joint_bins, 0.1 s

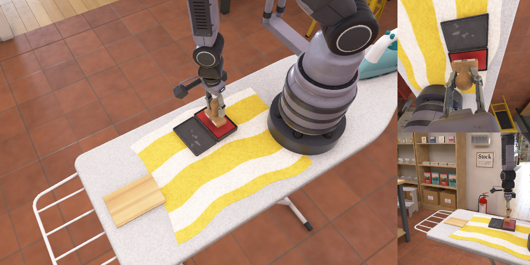R joints 29 45 141 15 0 -57, 219 -121 970, -10 5 -99, 21 -97 -8, 28. Camera 546 326 1658, -30 -48 -82, -85 53 0

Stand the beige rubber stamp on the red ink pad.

131 133 129 125 122 126 1
